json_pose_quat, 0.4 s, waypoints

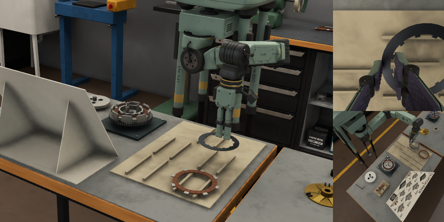R 656 321 88, 1 0 -100, 100 0 1, 18. Base. Camera 1826 770 655, -80 -45 -38, -51 86 5
{"arm": {"position": [0.656, 0.321, 0.088], "rotation": [0.002, 0.706, 0.708, 0.003], "gripper": 0.018}, "base": [0.000, 0.000, 0.000]}

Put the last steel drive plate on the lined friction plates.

{"arm": {"position": [0.624, 0.174, 0.110], "rotation": [0.000, 0.733, 0.681, 0.002], "gripper": 0.000}}
